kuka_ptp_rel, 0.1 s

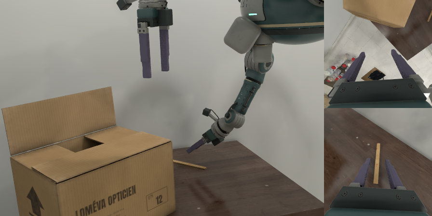R joints -21 21 -17 54 -75 -38 -38, 166 -428 79, 50 -60 -62, -77 -64 0, 44. L joints 91 13 -78 70 88 -101 -163, 398 55 472, 0 -2 -100, -65 -76 2, 80. Torso joints 895. Camera 576 894 590, -21 -95 -24, -97 23 -6

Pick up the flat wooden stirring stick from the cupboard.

R: PTP_REL {A1 0.26, A2 -0.11, A3 -0.10, A4 -0.52, A5 -0.38, A6 0.04, A7 0.44}
L: PTP_REL {A1 -0.07, A2 0.01, A3 0.02, A4 0.01, A5 -0.07, A6 0.02, A7 -0.01}
SET_torso({t1 -8.1})
